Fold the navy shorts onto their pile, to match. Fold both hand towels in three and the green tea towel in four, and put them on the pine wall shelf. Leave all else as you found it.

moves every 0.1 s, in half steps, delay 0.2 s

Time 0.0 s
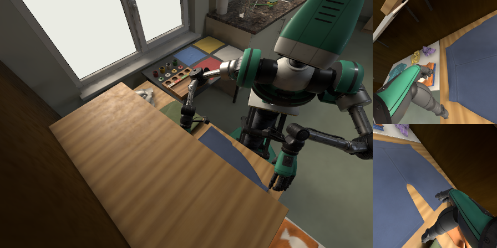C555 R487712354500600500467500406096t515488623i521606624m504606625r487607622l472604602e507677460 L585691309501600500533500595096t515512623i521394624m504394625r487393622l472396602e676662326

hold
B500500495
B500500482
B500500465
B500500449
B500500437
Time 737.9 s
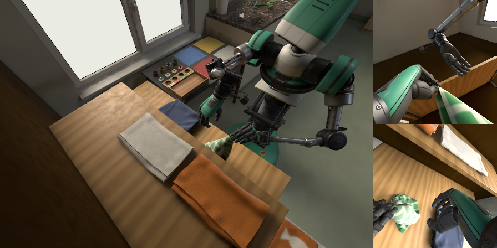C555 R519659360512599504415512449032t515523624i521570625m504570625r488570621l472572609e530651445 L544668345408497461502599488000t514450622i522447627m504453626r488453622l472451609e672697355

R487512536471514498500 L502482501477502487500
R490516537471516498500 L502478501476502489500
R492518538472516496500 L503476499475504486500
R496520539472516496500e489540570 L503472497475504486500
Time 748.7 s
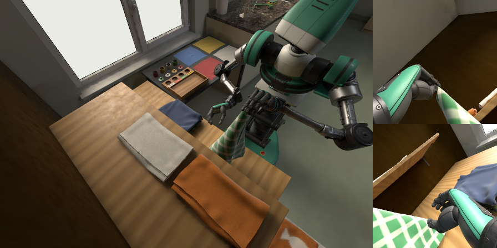C555 R529694383480521404402499520032t515523624i521570625m504570625r488570621l472572609e553703506 L546620341427500431515597484000t514448621i522447627m504449627r488453622l472451609e662661336

hold
hold
hold
hold
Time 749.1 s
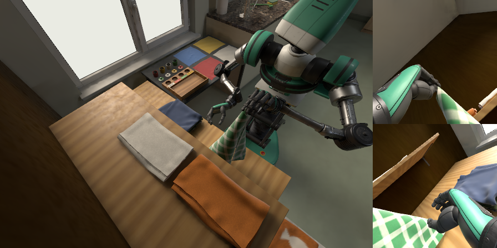C555 R529694383480521404402498520032t515523624i521570625m504570625r488570621l472572609e553703506 L546619341427500431515597484000t514448621i522447627m504449627r488453622l472451609e662661336

hold
hold
hold
hold
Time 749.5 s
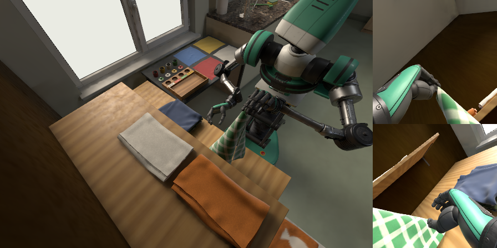C555 R529694383480521404402499520032t515523624i521570625m504570625r488570621l472572609e553703506 L546619341427500431515597484000t514448621i522447627m504449627r488453622l472451609e662661336

hold
hold
hold
hold
hold
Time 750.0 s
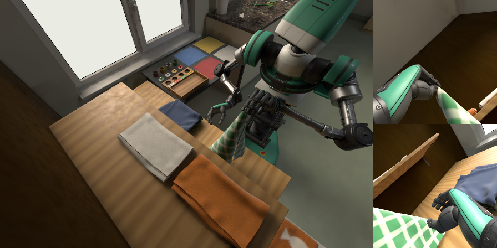C555 R529694383480521404402499520032t515523624i521570625m504570625r488570621l472572609e553703506 L546619341427500431515597484000t514448621i522447627m504449627r488453622l472451609e662661336

hold
hold
hold
hold
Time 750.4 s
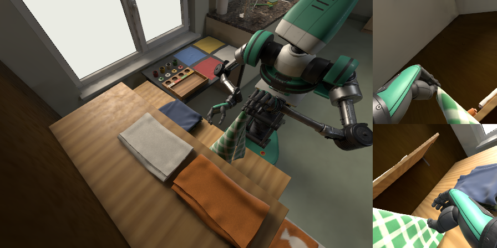C555 R529694383480521404402499520032t515523624i521570625m504570625r488570621l472572609e553703506 L546619341427500431515597484000t514448621i522447627m504449627r488453622l472451609e662661336

hold
hold
hold
hold
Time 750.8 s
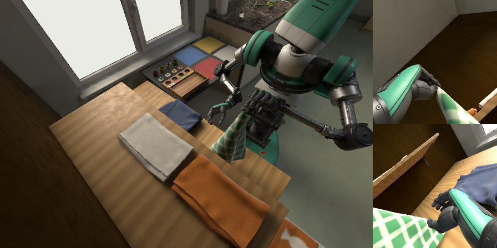C555 R529694383480521404402499520032t515523624i521570625m504570625r488570621l472572609e553703506 L546619341427500431515597484000t514448621i522447627m504449627r488453622l472451609e662661336

Lt506474484i496526488m502515492
Lt505479488i497523490m501513492
Lt505483491i497521491m502512493
Lt504485492i497519492
Lt503487494i497518493m499511494
Lt503488495m499511494
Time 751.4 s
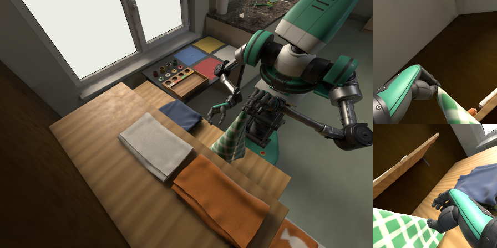C555 R529694383480521404402499520032t515523624i521570625m504570625r488570621l472572609e553703506 L546619341427500431515597484000t514448621i522446627m506448628r488453622l472451609e662661336

Lt503489495i498517493
Lt505489495
Lt505489495i500516494
Lt504489495
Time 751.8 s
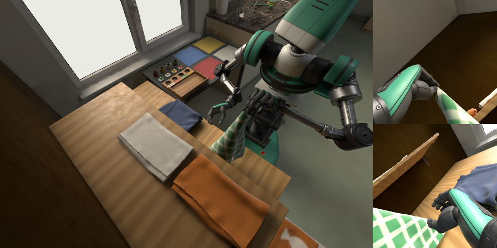C555 R529694383480521404402499520032t515523624i521570625m504570625r488570621l472572609e553703506 L546619341427500431515597484000t513450622i523448626m503448628r488453622l472451609e662661336

Lm501510495
Lt504490496
hold
hold
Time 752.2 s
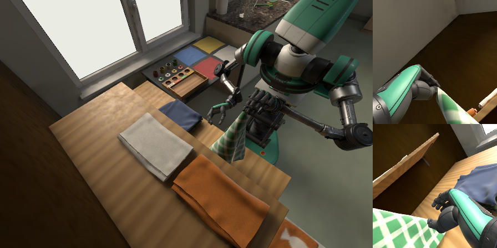C555 R529694383480521404402499520032t515523624i521570625m504570625r488570621l472572609e553703506 L546619341427500431515597484000t512450622i520447626m502449628r488453622l472451609e662661336

hold
hold
hold
Li500514495
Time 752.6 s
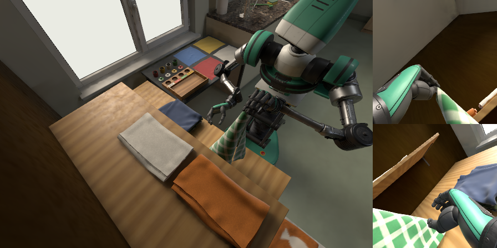C555 R529694383480521404402498520032t515523624i521570625m504570625r488570621l472572609e553703506 L546619341427500431515597484000t512451622i520447626m502449628r488453622l472451609e662661336

hold
hold
hold
hold
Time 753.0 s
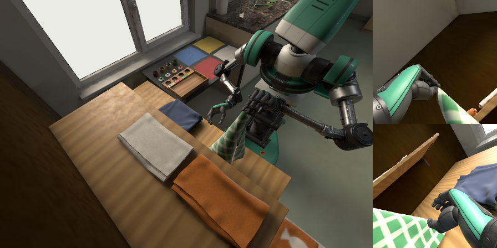C555 R529694383480521404402499520032t515523624i521570625m504570625r488570621l472572609e553703506 L546619341427500431515597484000t513451622i522448626m502450628r488453622l472451609e662661336

hold
hold
hold
hold
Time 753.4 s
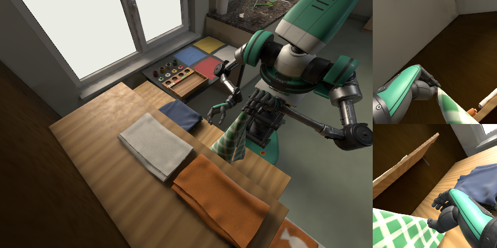C555 R529694383480521404402499520032t515523624i521570625m504570625r488570621l472572609e553703506 L546619341427500431515597484000t513451622i522448626m502450628r488453622l472451609e662661336

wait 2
R498500499501498503500t500501500i500499500r500499500l500499500
R496502500504494506500t500505500i500495500m500496500r500495500l500495500
R494504500508490512500
R491506501511486517500t500504500m500496500
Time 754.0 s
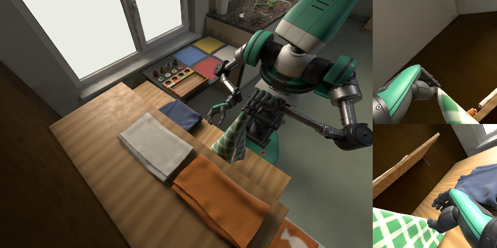C555 R529694383482522404402497518030t515524624i521569625m504569625r488569621l472571609e552702506 L546619341427500431515597484000t513451622i522448626m502450628r488453622l472451609e662661336

R490508498512484519500t500504499i500498499m500499500
R488510498513482522500t501511497i500494498m500498499
R489510496515482523500t500501500i500499500m500499500
R489510496515480523500t501506499i500497500m500498500
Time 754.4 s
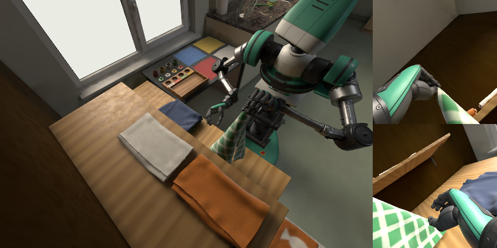C555 R527696382490529405402480505016t515534623i521562624m504565625r488565621l472568609e548697510 L546619341427500431515597484000t513451622i522448626m502450628r488453622l472451609e662661336

R489510494515480523500t501510497i500495499m500497499e472464513
R489510494515480523500t500496501i500502500m500500501e474464512
R489510494514480525500i500504501m500501501e478470509
R491510495512480524500e481472506
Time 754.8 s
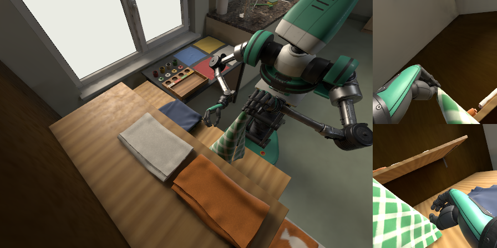C555 R525699381497538408407465489012t516536622i521561624m504564625r488565621l472568609e543690513 L546619341427500431515597484000t513451622i522448626m502450628r488453622l472451609e662661336

R492512493513482522500 L500500500
R491510490515482523500
R491512490515480523500
R491510490515480523500
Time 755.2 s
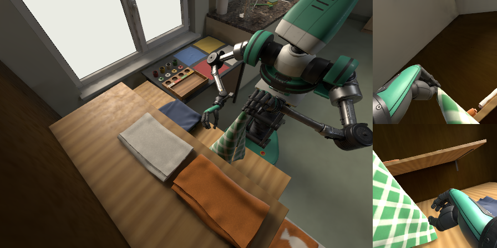C555 R523701380501546411415454475021t515529624i521565625m504565626r488565621l472568609e539685514 L546619341427500431515597484000t513451622i522448626m502450628r488453622l472451609e662661336

R491512490515482523500
R491510490515482523500
R491512490515480523500
R490512488515480523500
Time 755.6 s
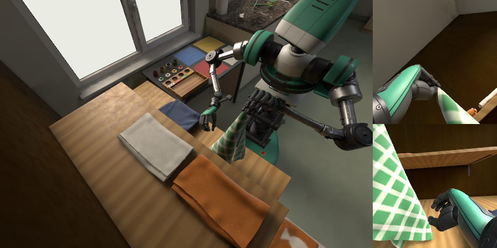C555 R521704378505555417428445459021t515529624i521565625m504565626r488565621l472568609e536681513 L546619341427500431515597484000t513451622i522448626m502450628r488453622l472451609e662661336

R492512488513480522500
R492510486513482522500
R493510485515482523500
R496510483515480523500
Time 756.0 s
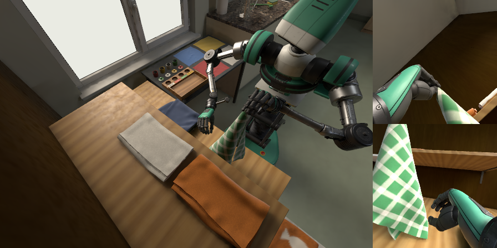C555 R519707376506564424444439444021t515529624i521565625m504565626r488565621l472568609e533678510 L546619341427500431515597484000t513451622i522448626m502450628r488453622l472451609e662661336

R496510483515480523500
R494512481515482523500
R494512481515482523500
R497514480515480523500
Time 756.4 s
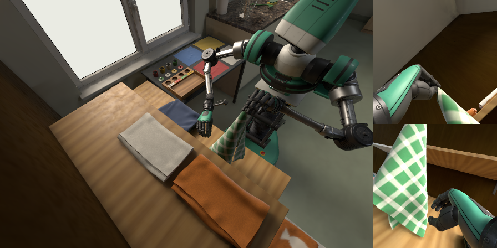C555 R518710372505573432462438431021t515529624i521565625m504565626r488565621l472568609e528672505 L546619341427500431515597484000t513451622i522448626m502450628r488453622l472451609e662661336

R498516478515480523500
R498518476515480523500
R498522476515482523500
R499526474514482520500
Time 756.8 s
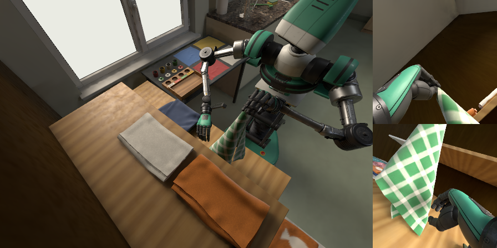C555 R517713368501580440483441421021t515529624i521565625m504565626r488565621l472568609e523665497 L546619341427500431515597484000t513451622i522448626m502450628r488453622l472451609e662661336

R502536471517488513500
R504548465518494504500
R508554462516500502500
R511558464515500499500
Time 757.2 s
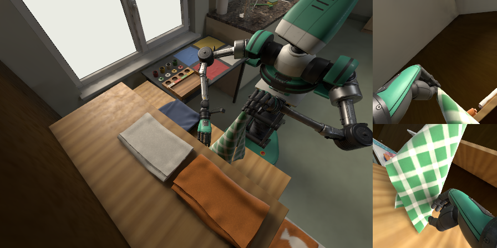C555 R517721362498586449496449414021t515529624i521565625m504565626r488565621l472568609e521660485 L546619341427500431515597484000t513451622i522448626m502450628r488453622l472451609e662661336

R511546472513500500500
R508534479508500501500
R504516491
hold
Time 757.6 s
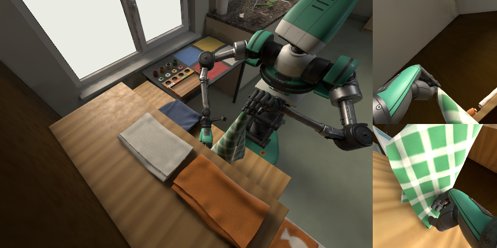C555 R519730356498590457496457410021t515529624i521565625m504565626r488565621l472568609e521660474 L546619341427500431515597484000t513451622i522448626m502450628r488453622l472451609e662661336

hold
hold
hold
hold
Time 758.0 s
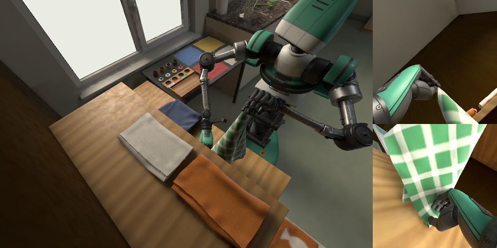C555 R519731356498590457496457410021t515529624i521565625m504565626r488565621l472568609e521660474 L546619341427500431515597484000t513451622i522448626m502450628r488453622l472451609e662661336

hold
hold
hold
hold
hold
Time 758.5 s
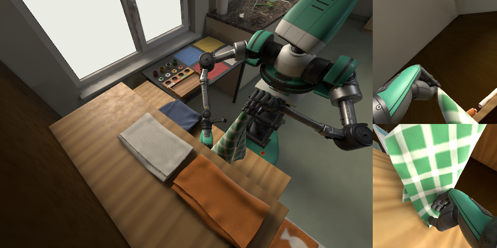C555 R519731356498590457496457410021t515529624i521565625m504565626r488565621l472568609e521660474 L546619341427500431515597484000t513451622i522448626m502450628r488453622l472451609e662661336

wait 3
R501500498
R499504497
R497508497
R496508499
R496508499
R496508499
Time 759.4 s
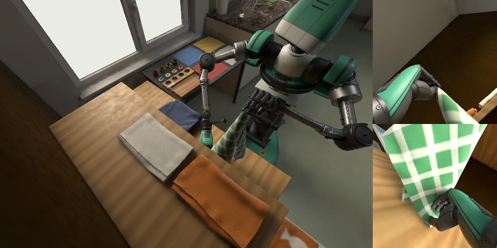C555 R518733355498590457496457410021t515529624i521565625m504565626r488565621l472568609e522661473 L546619341427500431515597484000t513451622i522448626m502450628r488453622l472451609e662661336

R499506497
R501504498
hold
R500504500
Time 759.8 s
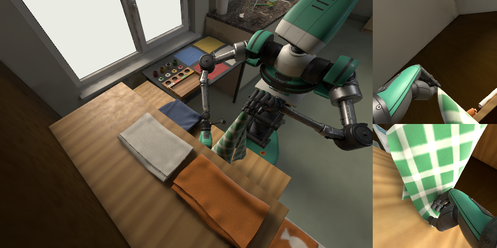C555 R518734355498590457496457410021t515529624i521565625m504565626r488565621l472568609e522663473 L546619341427500431515597484000t513451622i522448626m502450628r488453622l472451609e662661336

hold
R500504500
R500506500
Rt499498501
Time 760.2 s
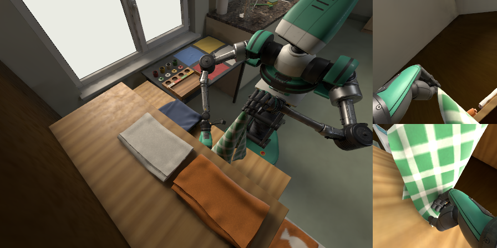C555 R518734355498590457496457410020t515530624i521565625m504565626r488565621l472568609e522663473 L546619341427500431515597484000t513451622i522448626m502450628r488453622l472451609e662661336

R500498500
R500498500t499496501
hold
Rt500497501
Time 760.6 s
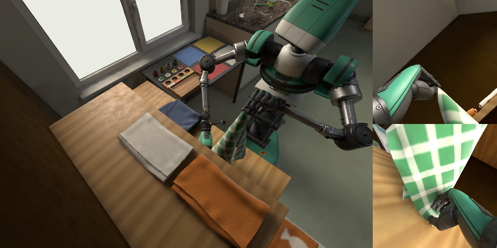C555 R518734355498590457496457410020t515530624i521565625m504565626r488565621l472568609e522663473 L546619341427500431515597484000t513451622i522448626m502450628r488453622l472451609e662661336

Rt500496501
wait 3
Rt500495500
hold
hold
R497502501 L503502499
R495500502501502498500 L505504498
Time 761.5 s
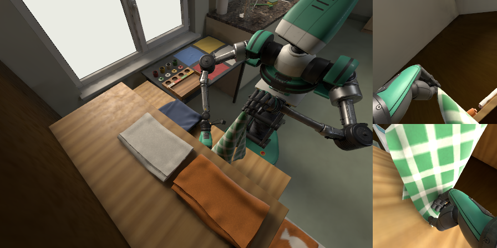C555 R518734355498590457496457410021t515529624i521565625m504565626r488565621l472568609e522663473 L546619341427500431515597484000t513451622i522448626m502450628r488453622l472451609e662661336

R489500502t499496501 L510508497
R483502500500504500500 L512512496
R480502501 L517514496
R478502502502504501500 L517516494
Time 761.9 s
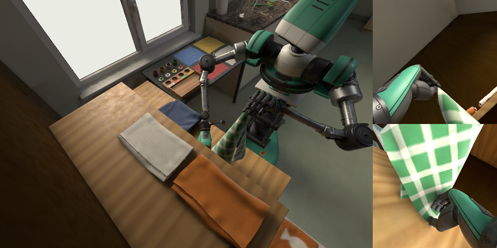C555 R516734355498590457494457410022t516528624i521565625m504565626r488565621l472568609e522663473 L548621341427500431515597484000t513451622i522448626m502450628r488453622l472451609e664662336

R476502502502504501500t498496501 L518516492
R474502501500504500500 L518518492
R476502502500504500500 L518516492
R474504501499504502500 L517516494
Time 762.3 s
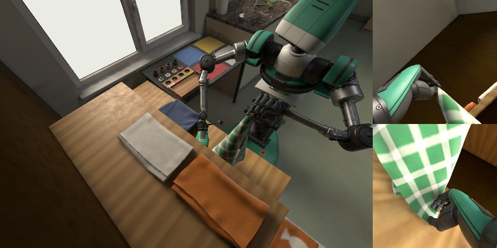C555 R512734356497591458492458410021t516529624i521565625m504565626r488565621l472568609e522662472 L552624339427500432515597484000t512451622i522448626m502450628r488453622l472451609e669663336

R474504501499504502500 L517518494
R476504502500504500500t498496501 L517518494
R476504502500504500500 L515516493
R480504501500504500500t497496501 L513512494
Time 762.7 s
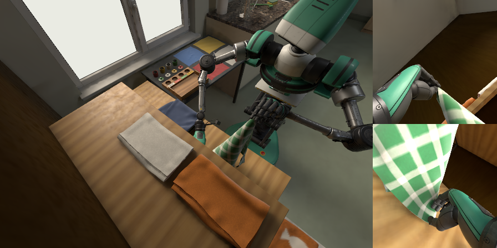C555 R507734356496591458489458410021t516529624i521565625m504565626r488565621l472568609e522662472 L556628338427500432515597484000t513451622i522448626m502449628r488453622l472451609e673665336

R484504503 L508510495
R487504501 L506506496
Rt497495501 L503504497
Rt498494500
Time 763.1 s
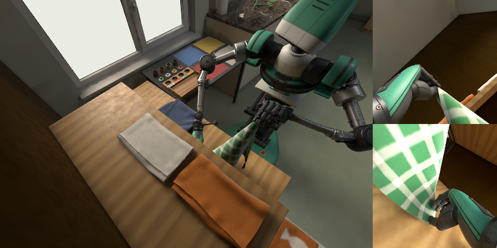C555 R504734356495591458488458410020t515530625i521565625m504565626r488565621l472568609e522662471 L558630337427500432515597484000t513451622i522448626m502449628r488453622l472451609e676665337

hold
hold
Rt498494501
hold
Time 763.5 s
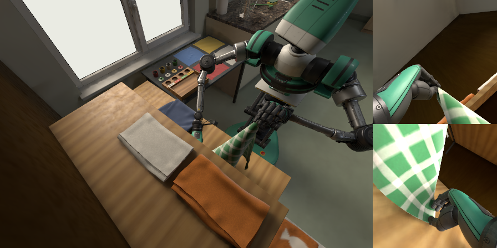C555 R503734356495591458488458410021t515529624i521565625m504565626r488565621l472568609e522663471 L558630337427500432515597484000t513451622i522448626m502449628r488453622l472451609e677665337

hold
hold
hold
hold
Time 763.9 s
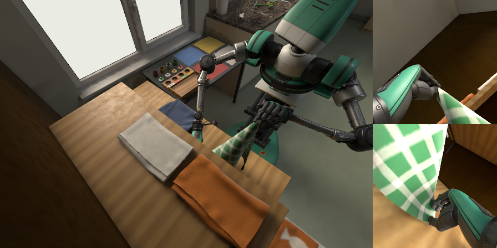C555 R503734356495591458488458410021t515529624i521565625m504565626r488565621l472568609e522663471 L558630337427500432515597484000t513451622i522448626m502449628r488453622l472451609e677665337

R496502500500502500500 L501502498e503494499
R493502502 L505504498e507494498
R489504502 L510508497e511496500
R484504503501502503500t499494501 L512512496
